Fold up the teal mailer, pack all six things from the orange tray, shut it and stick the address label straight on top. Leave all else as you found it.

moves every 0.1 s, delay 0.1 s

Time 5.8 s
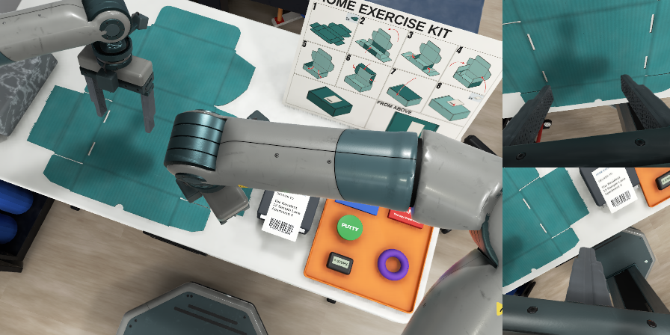C575 R489690288501600499552499414000e568603265 L438728338489593466595500468100e373651319

R444541499501525501500 L510562510e536535505
R444541498501525501500 L505556505e524532501
R444541498501525501500 L503547502e516526499
R444540498501525501500 L501535500
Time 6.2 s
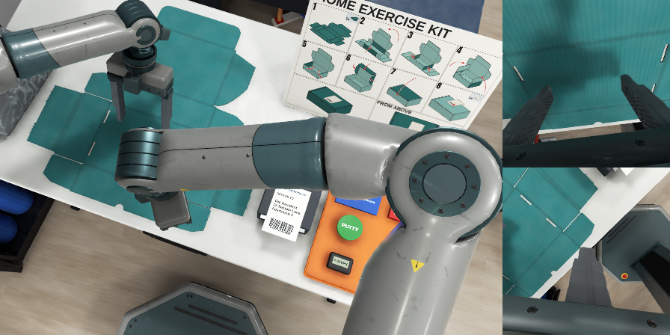C575 R471704287501600500525499403000e549608275 L442748342486590459595500468100e385662321

R445541499501525501500 L501526499
R445540499501525501500 L500515499
R446541499501525501500
R449544500500525501500e442528509 L500510499
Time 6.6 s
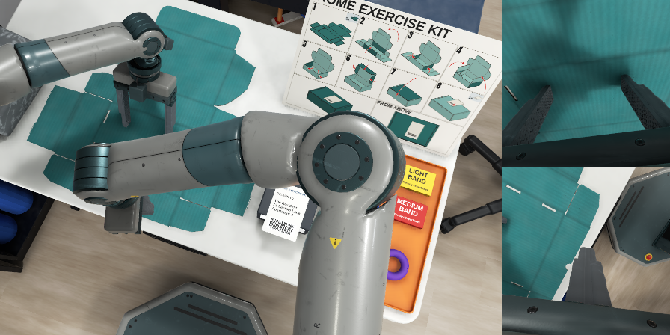C575 R453717287501600500497500400000e530615281 L442756342487591460595500468100e387666321

R455547501500524501500e453541509 L500510499500500500500
R465554501500517501500e469561510
R476560501e482575509
R487566501501504500500e496586506 Le501508499
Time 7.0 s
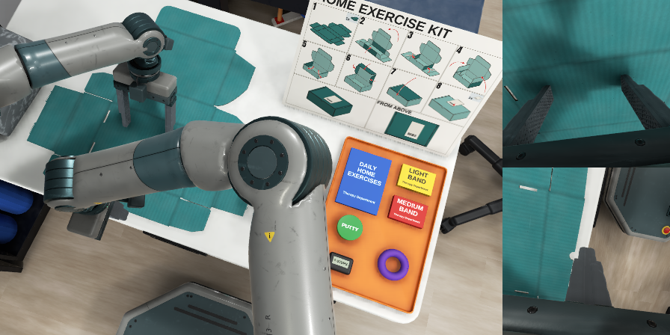C575 R437733287500600499471500404000e513628285 L442756342486590459595500468100e388667321

R495565501e504589501
R498548500e506568498
Re505537498
R501510500
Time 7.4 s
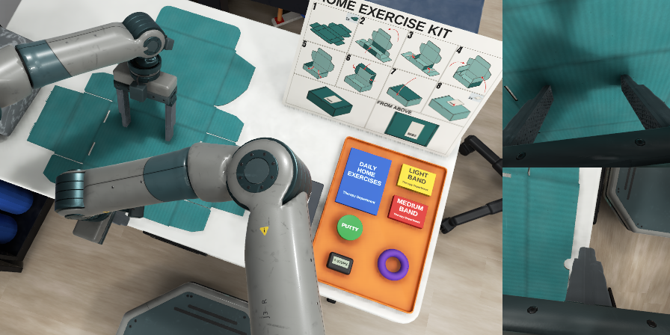C575 R434753287500600499468500405000e512655286 L442756342486590459595500468100e388667321

hold
hold
hold
hold
hold
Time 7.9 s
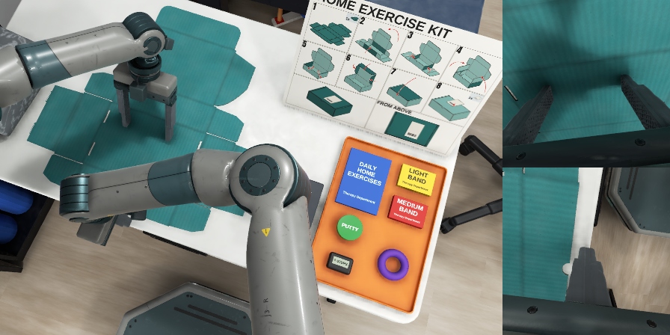C575 R434755287500600500468500405000e513658286 L442756342486590459595500468100e388667321

R501499500
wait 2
R502505503
R503510506 L501509500
R504510508
R504506510
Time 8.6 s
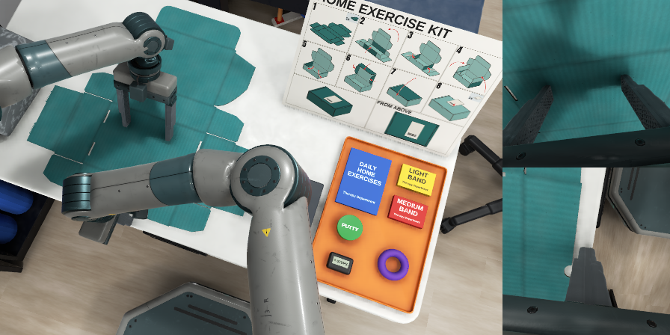C575 R434757288501600500468500405000e513659286 L442756342486590459595500468100e388667321

R504502510
R504500510
R503496508
R503491507
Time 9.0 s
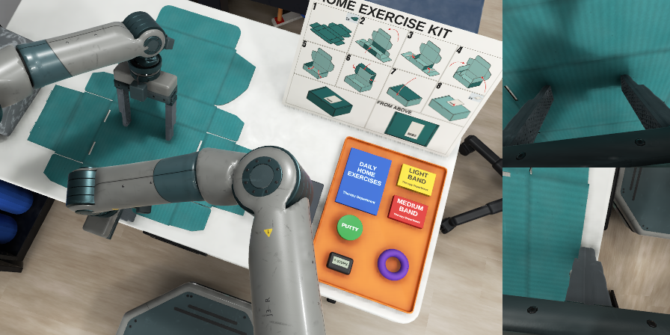C575 R435758290500600500468500405000e514660285 L442756343486590459595500468100e388667321

R502486506
R502483507
R503481509
R504479512
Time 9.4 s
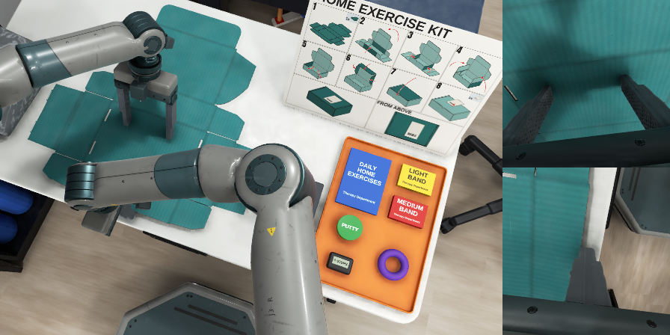C575 R436755291500600499468499405000e515658286 L442756343487591460595500468100e388667321

R505477515
R507478518
R508480521
R509483523503500500500
